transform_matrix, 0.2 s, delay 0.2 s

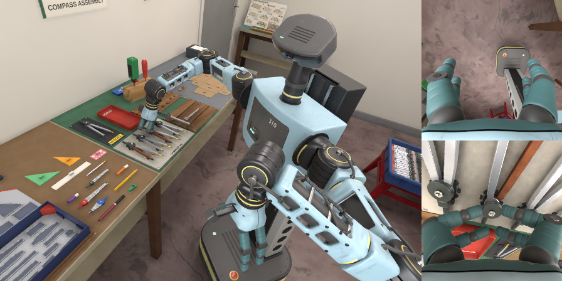R 427 -427 12, 18 -11 -98, 50 87 0, 20, tips 19 -17 109, 19 19 109, -19 13 105, -19 -11 106. L 369 289 224, 1 0 -100, 0 -100 0, 112, tips 19 66 131, 19 -66 131, -19 -66 131, -19 66 131. Base. Camera 597 520 731, -37 -69 -62, -91 39 11
right matrix: -0.847 0.499 0.183 0.427 0.487 0.867 -0.108 -0.427 -0.212 -0.002 -0.977 0.012; gripper: 0.020; thumb: 0.019 -0.017 0.109; index: 0.019 0.019 0.109; middle: -0.019 0.013 0.105; ring: -0.019 -0.011 0.106
left matrix: 1.000 -0.001 0.005 0.369 -0.001 -1.000 0.000 0.289 0.005 0.000 -1.000 0.224; gripper: 0.112; thumb: 0.019 0.066 0.131; index: 0.019 -0.066 0.131; middle: -0.019 -0.066 0.131; ring: -0.019 0.066 0.131
base: 0.000 0.000 0.000

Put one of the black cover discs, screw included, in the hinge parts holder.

right matrix: -0.847 0.499 0.183 0.434 0.487 0.867 -0.107 -0.435 -0.212 -0.002 -0.977 0.028; gripper: 0.006; thumb: 0.019 -0.013 0.106; index: 0.019 0.012 0.105; middle: -0.019 0.012 0.105
left matrix: 1.000 -0.001 0.006 0.369 -0.001 -1.000 0.000 0.289 0.006 0.000 -1.000 0.224
